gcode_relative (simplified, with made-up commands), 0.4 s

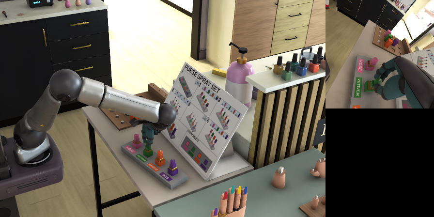R 471 -141 89, -4 8 -100, 18 98 7, 9, tips 14 37 124, 24 61 125, 6 61 125, -10 43 56, -22 42 51. Base. Camera -84 -1344 1033, 39 76 -51, 89 -45 1

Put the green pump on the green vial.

G91 G1 X-0.9 Y-1.6 Z1.7 A0.0 B0.0 C0.0 S0.0
